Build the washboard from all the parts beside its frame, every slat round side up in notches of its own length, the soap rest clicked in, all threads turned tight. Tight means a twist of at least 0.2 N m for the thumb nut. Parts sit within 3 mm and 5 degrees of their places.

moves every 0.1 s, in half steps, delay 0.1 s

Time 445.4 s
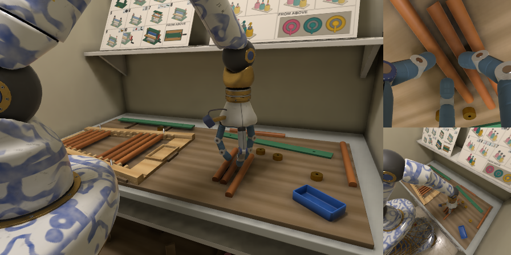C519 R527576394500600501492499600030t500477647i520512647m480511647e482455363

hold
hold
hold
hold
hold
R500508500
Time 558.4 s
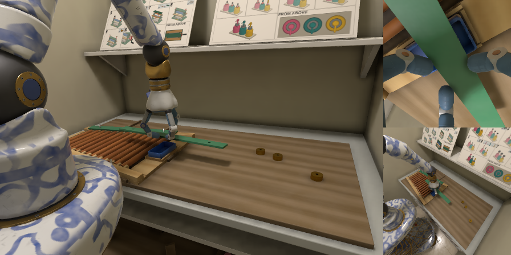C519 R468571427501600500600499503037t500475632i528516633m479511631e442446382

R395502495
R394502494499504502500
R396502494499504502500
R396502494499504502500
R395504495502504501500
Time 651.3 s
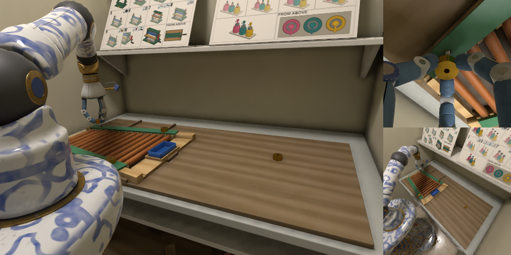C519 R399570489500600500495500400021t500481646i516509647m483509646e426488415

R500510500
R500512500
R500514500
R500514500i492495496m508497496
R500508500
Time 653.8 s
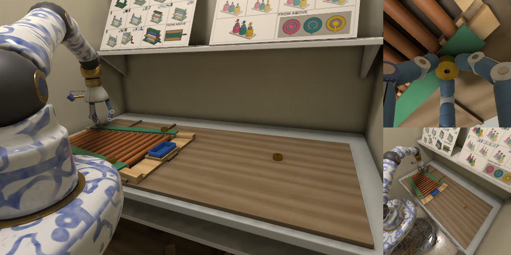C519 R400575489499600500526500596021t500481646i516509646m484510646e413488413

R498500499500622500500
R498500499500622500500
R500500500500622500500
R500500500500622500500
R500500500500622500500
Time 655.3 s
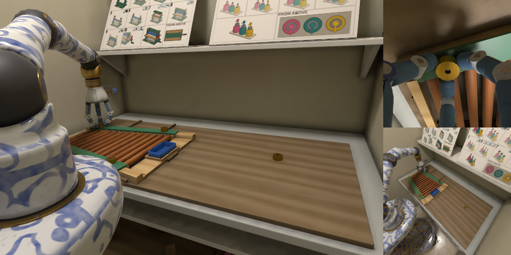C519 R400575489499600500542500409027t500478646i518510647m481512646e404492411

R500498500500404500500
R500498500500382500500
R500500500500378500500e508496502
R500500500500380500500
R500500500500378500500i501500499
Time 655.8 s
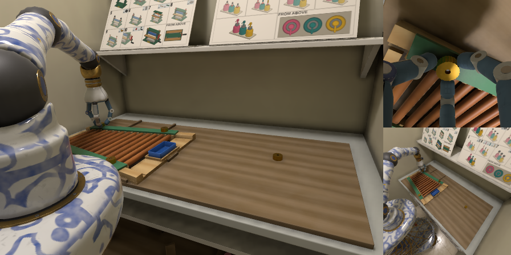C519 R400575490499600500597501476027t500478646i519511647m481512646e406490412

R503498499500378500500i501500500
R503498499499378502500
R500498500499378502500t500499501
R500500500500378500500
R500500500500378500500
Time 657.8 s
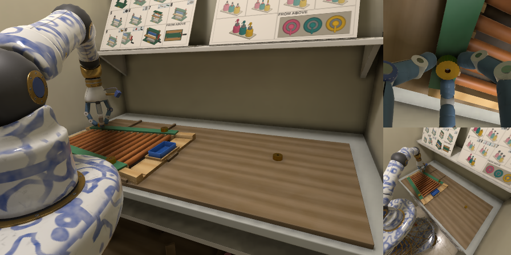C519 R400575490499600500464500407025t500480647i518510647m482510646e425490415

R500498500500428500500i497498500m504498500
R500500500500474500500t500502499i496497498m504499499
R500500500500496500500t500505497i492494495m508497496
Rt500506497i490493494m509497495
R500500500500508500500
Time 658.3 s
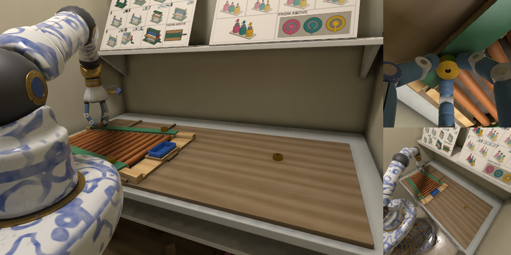C519 R400575490500600500495500400021t500482646i516510647m483508646e427491416

R501498498500550500500
R500498500500594500500i491494496
R500498500500618500500i491495496e478492495
R501498498500622500500
R501498498500622500500
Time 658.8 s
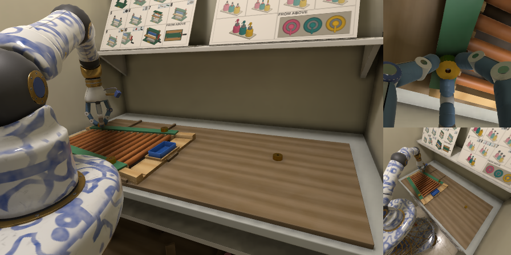C519 R400575490499600500433500426021t500482646i517509647m484509646e424490415

R501498498500622500500
R500498500500622500500
R498498499500622500500i490496496m508497497
R498498499500622500500
R498498499500622500500
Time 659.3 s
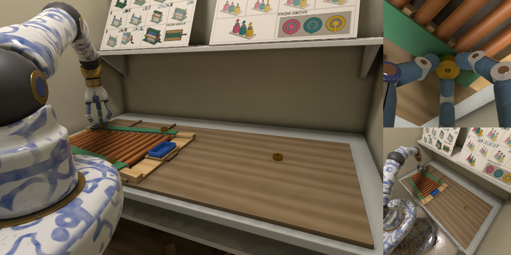C519 R400575490499600500407499538021t500482646i517509647m484509646e419488414

R498498499500622500500
R498500499500622500500
R498500499500622500500
R498498499500622500500
R497498501500622500500
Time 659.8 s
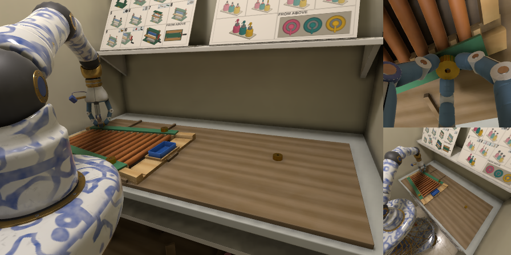C519 R400575489499600500493500600021t500482646i517509647m484509646e414488413

R499500502500622500500
R499500502500620500500
R499500502501622498500
R499500502501624498500
R499500502500622500500
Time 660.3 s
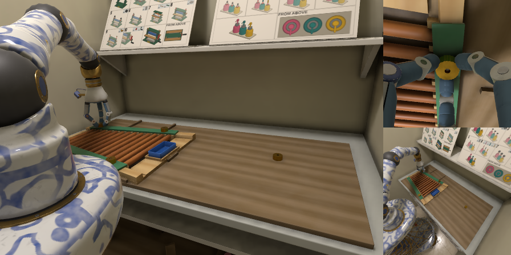C519 R400575489499600500587501549021t500482646i516509647m483509646e410489412

R499500502500622500500
R499500502501622498500
R500500500501622498500
R502500501500622500500t500504498i493497496m507498497
R502500501500622500500t500501500i497499499m502499499
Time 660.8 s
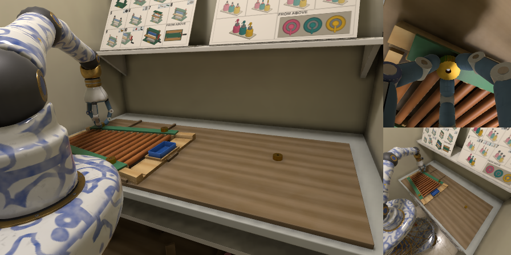C519 R400575490499600500582501443021t500482646i517510647m484510646e406491412

R502500501501614498500t500499500i500500499m499500500e480510496
R500500500501572498500t500498500i501500500m498500500
R500500500500526500500t500498500i501501500m498500500
Rt500497500i501501500m498501500
R501500498500500500500i501502500m498501500
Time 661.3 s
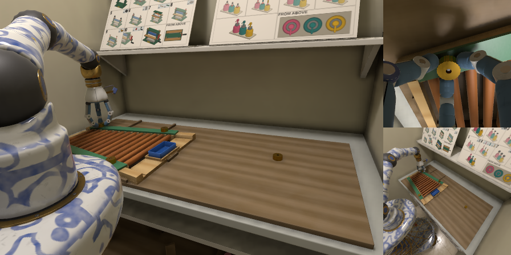C519 R400575490499600500541501409025t500480646i519510647m482510647e403492411

Rm499501500
Rt500499500i501501500
R500498500500492500500
R500498500500450500500
R500498500500406500500
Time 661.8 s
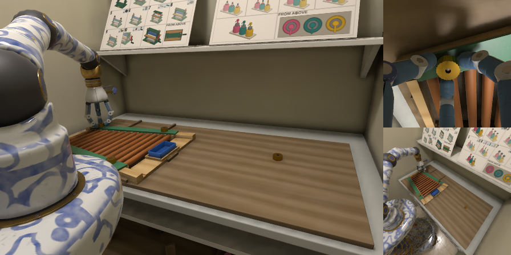C519 R400575490499600500554500416029t500478647i520512647m480511647e404492411

R502500501500382500500
R500500500500378500500
R501500498500378500500
R501500498500378500500
R500498500500380500500
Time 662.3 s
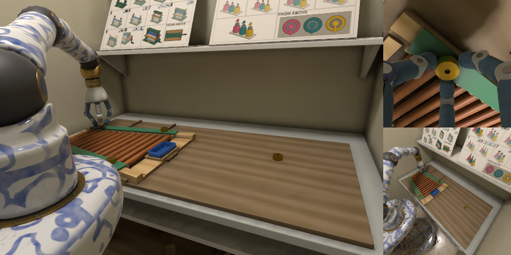C519 R400575489500600500600500510029t500478647i520512647m480511647e408489412

R500498500500380500500
R500498500500378500500
R501500498498376499500
R500500500498378499500
R500500500499378502500
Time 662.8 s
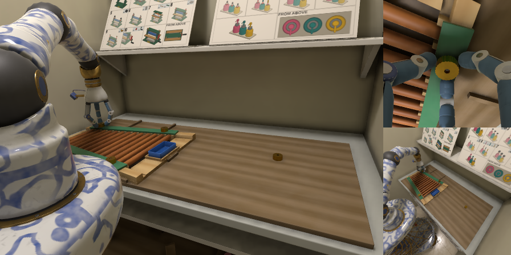C519 R400575489500600500535500594029t500478647i520512647m480511647e412488413

R500498500499378502500
R503498499500378500500
R502500501500378500500e511500501
R500500500500378500500
R500500500498378499500
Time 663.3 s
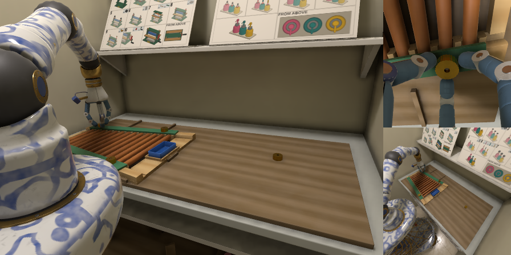C519 R400575490499600501431499573029t500478647i520512647m480511647e416488413

R500498500498378499500
R500500500500378500500
R501500498500378500500
R501500498500378500500
R500500500500378500500
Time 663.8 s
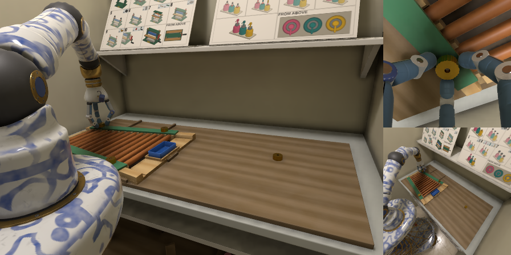C519 R400575490500600500402500481029t500478647i520512647m480511647e420488414

R500500500500378500500
R500498500498378499500t500503500i497498500m503499500
R500500500498378499500t500505500i495497500m505498500
R500500500499386502500t500505500
R500500500499428502500t500505500i495497499m505497500
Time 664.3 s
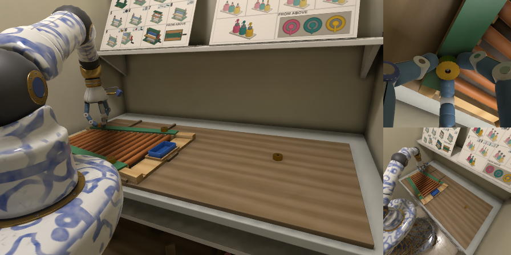C519 R400575490500600500483500401023t500481647i517511648m483510647e425490416

R500500500500472500500t500502499i496496498m504498498
R500500500t500505497i492494495m509496495
Rt500506497i491493495m510496495
R500500500500510500500t500506497
R500498500500550500500m509497496
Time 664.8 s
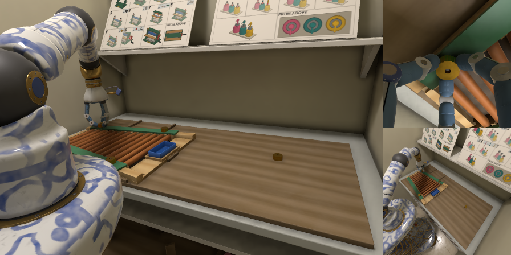C519 R400575490500600500493500400021t500482646i516510647m483509647e426491416

R501498498500594500500
R501498498502616501500
R501498498501622498500
R500498500500622500500
R500498500500622500500
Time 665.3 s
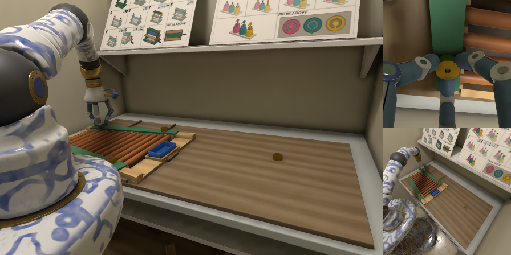C519 R400575490500600500413500451021t500482646i517509647m484509646e422489415

R501498498500622500500
R501498498500622500500
R499498497500622500500i490496495
R498498499500622500500
R498498499500622500500
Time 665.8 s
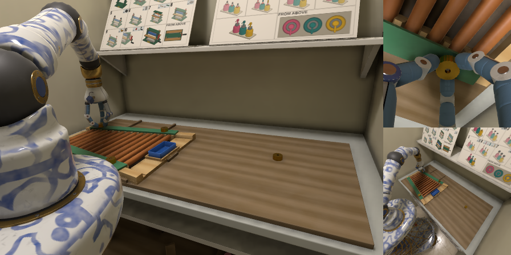C519 R400575490499600500418499557021t500482646i517509647m484509646e418488414

R500498500500622500500
R498498499501622498500
R498498499501622498500
R498498499502622501500
R499498502502622501500
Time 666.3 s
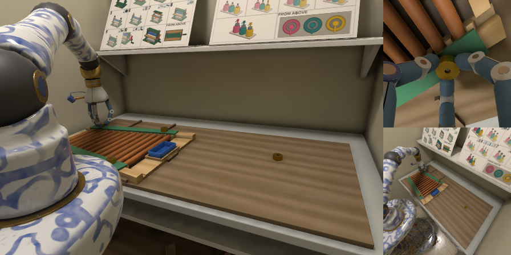C519 R400575489500600500504500600021t500482646i516509647m484509646e414488413

R499498502500622500500
R499498502500622500500
R499498502500622500500e475508496
R499498502501622498500
R499498502501622498500
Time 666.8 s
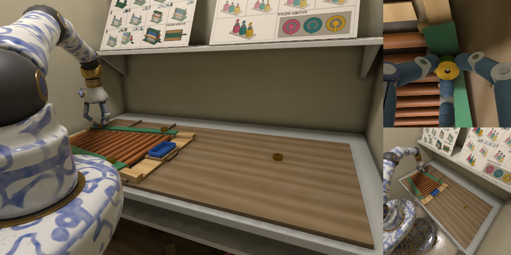C519 R400575489499600500592501540021t500482646i516509646m484509646e409489412

R500498500503624499500
R502498501503622499500
R502498501500622500500t500504498i493497497m507497497
R502498501500622500500t500501499i497499499m502499499
R500498500500614500500t500499500i500501500m499500500
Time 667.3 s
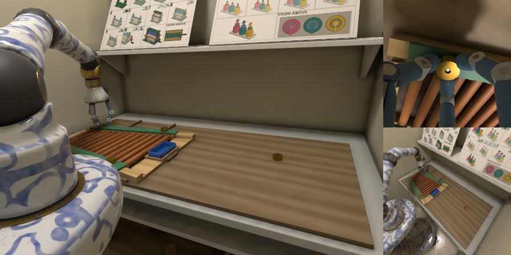C519 R400575489499600500576501435021t500482646i516510647m484510646e405491411

R500498500501572498500t500499500i501501500
R500500500500528500500t500498500i501501500m498501500
Rt500498500i501501500m498501500
R501500498
Ri501501499
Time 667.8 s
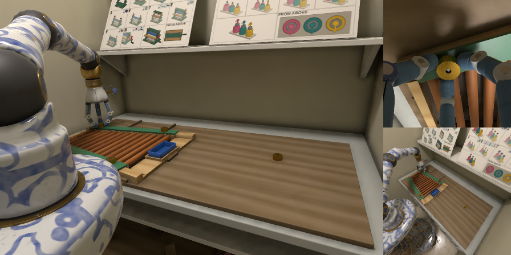C519 R400575490499600500541501409026t500479646i519511647m481511647e403492411

R500500500500492500500t500499500
R500500500500450500500i501500500
R500500500500404500500
R502498501500382500500t500499500
R500498500500380500500
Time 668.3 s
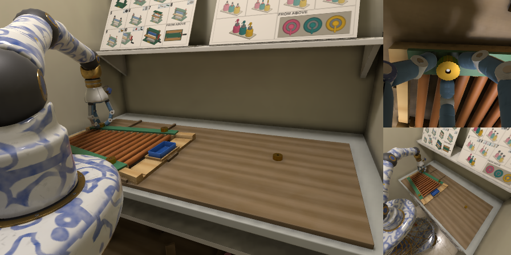C519 R400575490499600500584501446029t500478646i520512647m481511647e405491412

R501500498500378500500
R501500498500378500500
R500498500500378500500
R500498500500380500500
R500500500499378502500
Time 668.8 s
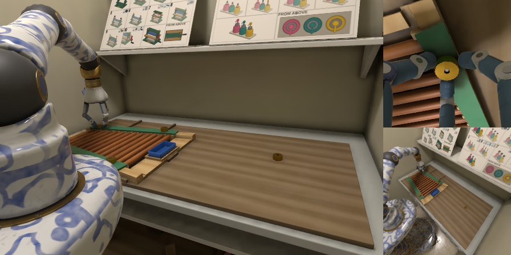C519 R400575490500600501591500542029t500477646i520511647m481511647e409489412

R503500499499378502500
R500500500500378500500
R500498500500378500500
R500498500500378500500e509502505
R502498501500380500500
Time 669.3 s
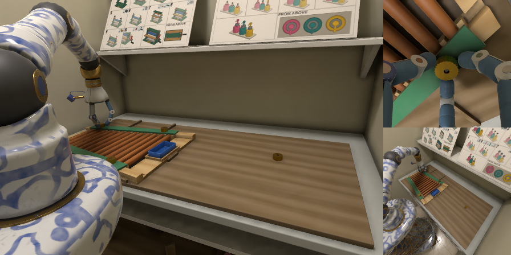C519 R400575490499600500502500600029t500477646i520511647m481511647e414488413

R500500500500378500500
R500500500500378500500
R501500498500378500500
R501498498500380500500
R500498500500378500500
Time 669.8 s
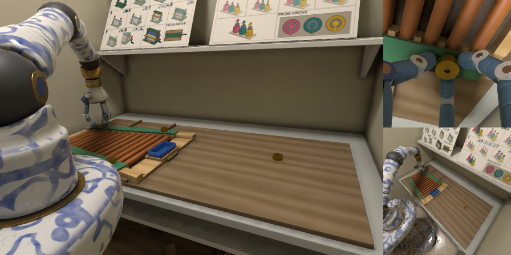C519 R400575489499600500411499546029t500477646i520511647m481511647e417488414

R502500501500378500500
R500500500500378500500
R500500500500378500500
R500500500500378500500
R500500500500378500500t500502501i497498500m503498500
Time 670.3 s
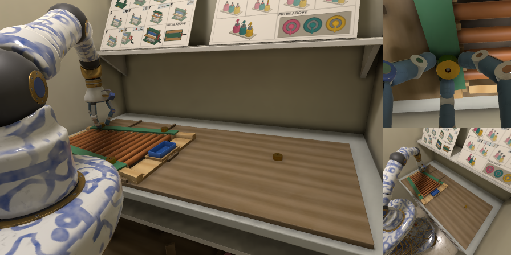C519 R400575490499600500420499440029t500477646i520511647m481511647e422489415

R500500500500378500500t500504501i495497500m505497500
R500500500500384500500t500505500
R500500500500428500500t500506500m502499500
R500500500500474500500t500506499i499499499m501501499
Rt500502499i496496498m505498498
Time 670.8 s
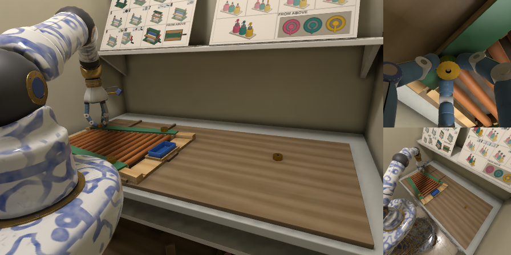C519 R400575490499600500495500400022t500482647i517511648m482509648e426491416

R501500498500500500500t500505497i491493495m510496495
Rt500506497i489492495m512494495
Ri490493495m511496495
R500498500500508500500
R500498500500550500500m511497496
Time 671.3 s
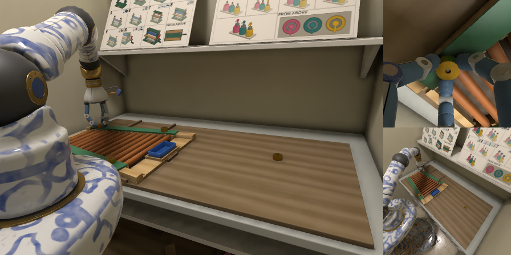C519 R400575490499600500493500400020t500483647i516510647m483508647e426491416

R500498500500594500500
R501498498500618500500
R501498498500622500500
R501498498500622500500t500507497i489496496m509495496
R501500498500622500500
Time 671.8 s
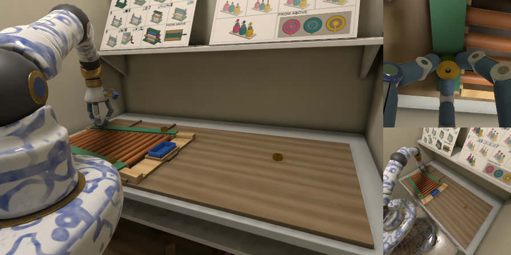C519 R400575490499600500418499442020t500482647i517509647m484509647e423489415

R500500500500622500500
R500498500498622499500
R498498499500622500500
R498500499500622500500
R498500499500622500500
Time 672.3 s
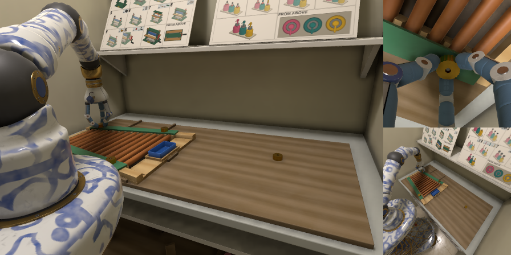C519 R400575489499600500418499557020t500482647i517509647m484508647e418488414

R498500499500622500500
R497498501501622498500
R499498502500622500500
R499500502500622500500
R499500502500622500500
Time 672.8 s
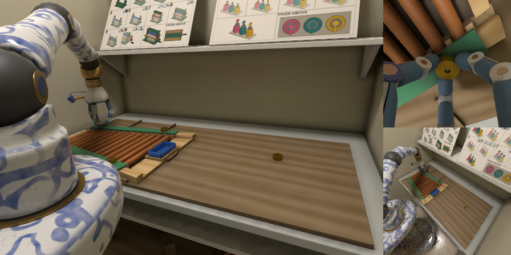C519 R400575489499600500504500600020t500482647i516509647m483507647e414488413

R499500502501622498500
R499500502501622498500e475506496
R499500502500622500500
R499500502502622501500
R499500502503622499500
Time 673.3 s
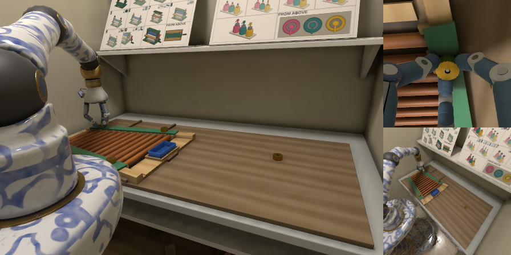C519 R400575489499600500596501529020t500482647i516510647m483507647e408490412

R499500502501620498500
R501500503500622500500
R502500501500624500500t500505498i492496497m508497497
R502500501500622500500t500502499i498499499m503499499
R502500501501614498500t500499500i501500500m499500500
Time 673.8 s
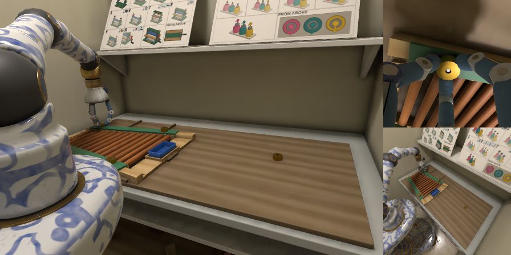C519 R400575490499600500576501435021t500483647i516510648m483508647e405491412

R500500500501572498500t500498500i501501500m499500500
R500500500500528500500t500498500i501501500m498500500
Rt500497500i501502500m498501500
Rt500497500i503503500m497502500
R501500498
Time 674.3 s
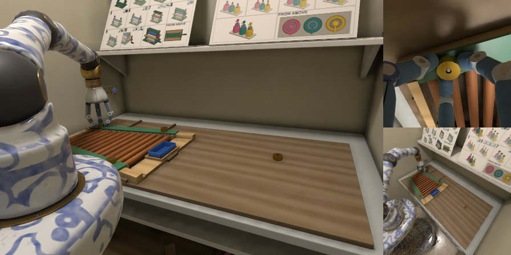C519 R400575490499600500541500409026t500479647i518511648m481509648e403492411

Ri503502500
R500500500500490500500t500499500
R500500500500448500500
R500500500500406500500i501501500
R500500500500388500500
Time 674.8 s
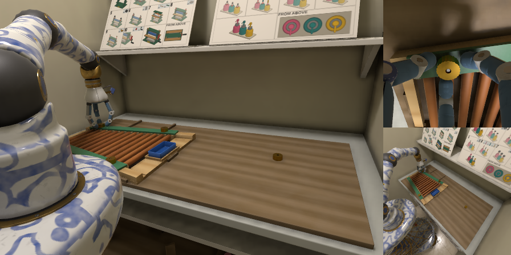C519 R400575490500600500570500429031t500477647i521514647m479511648e405491411

R500500500500384500500
R503500499500384500500
R502498501499382502500i500499500e509498500
R500498500499384502500m502501499
R502500501500384500500i499499500
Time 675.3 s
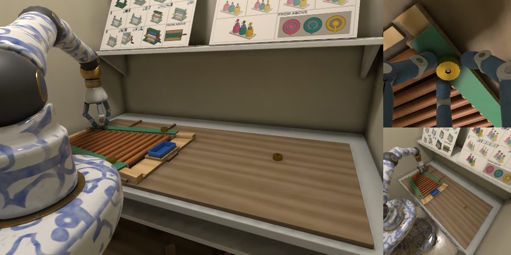C519 R399575489499600500599501517034t500477647i521514648m474507648e407490412

R505498503500384500500m505503499
R504498505500382500500i499498499m506505499
R501498503500382500500i498495499m506509500
R499500497500382500500i498494498m502503500
R497500496500382500500m500501501
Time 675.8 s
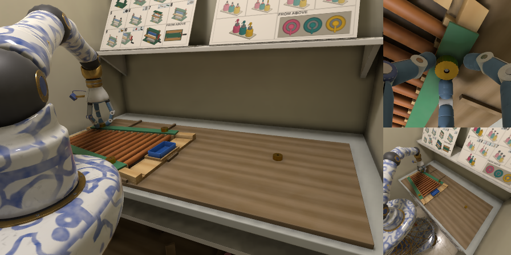C519 R400575490500600501523499597033t500477647i520519648m480512647e412489413

R497500496497382501500i498492498
R499498497497384501500t500502499i500489498m499499500
R500500500499384502500t500503499i501496500
R500500500500382500500t500501500i501500501
R501500498500384500500
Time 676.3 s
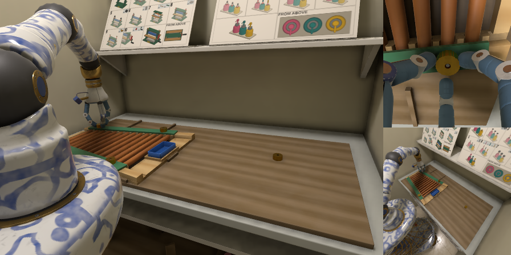C519 R400575490499600500425499567030t500478647i521512647m479511647e417489414

R503498499500384500500i500501500
R503500499500384500500i500499500
R502500501500382500500
R500500500500384500500t500504500i498497499m504499500
R500500500500384500500t500506500i498497499m505498500
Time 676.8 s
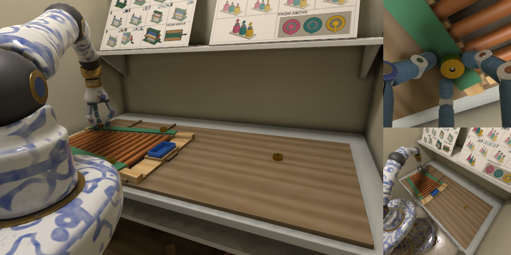C519 R400575490500600500403500477032t500477647i522514648m479511647e420489415

R500500500500394500500t500506500m505498500
R500500500500434500500t500506500m505498500
Rt500506499m501500499
Rt500506499
Rt500505499
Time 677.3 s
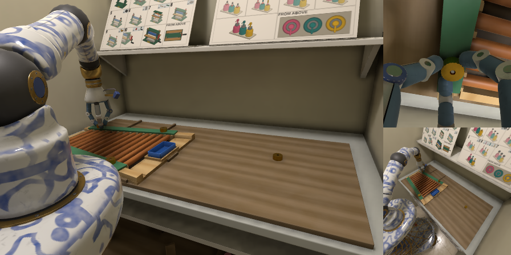C519 R400575490500600500434500425022t500487647i521512647m482508647e423490415

R500498500500510500500t500501500i497498499m505500499
R500498500500552500500t500503498i492496497m510497497
R501500498500594500500t500505497i490495496m512495495
R498498499500612500500i490497496m509495496
R498498499500614500500i489498496m508494496
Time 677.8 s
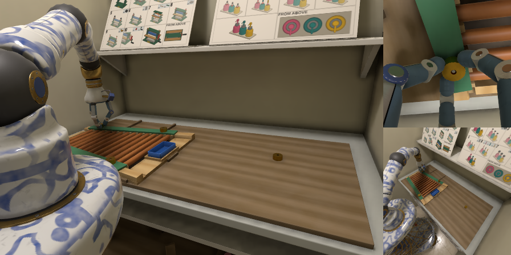C519 R400575490500600500407500463019t500489646i521509647m484509646e422489415

R497498501500616500500
R497498501500616500500i488500496m506495497
R498498504500618500500i487501496
R497498505503618499500
R497500505503616499500
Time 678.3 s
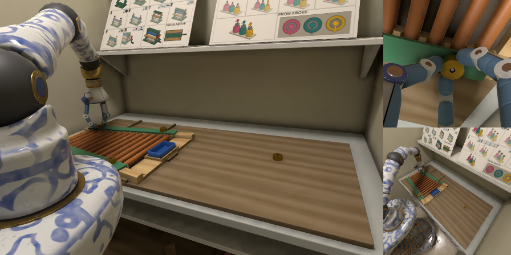C519 R400575489500600499429500571019t500486647i522507647m485506646e417488414

R498500508503616499500
R500498509503616499500
R500500509503616499500
R501500510502618501500
R500500509502618501500t501511495i491499497m503499499
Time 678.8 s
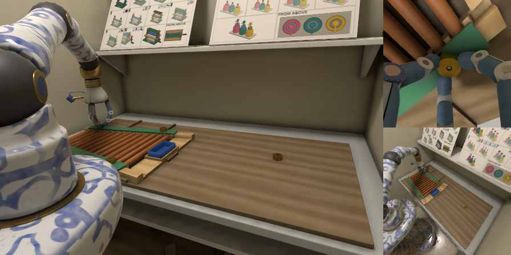C519 R400575488499600499527501596020t500483648i518511646m485504645e413488413

R501500510503616499500i493498497m503500499
R501502510502616496500i496497498m503501499
R499502506501616498500i498494498m505501498e475512496
R500500504503606499500
R502500505503564499500i497494498m505498498
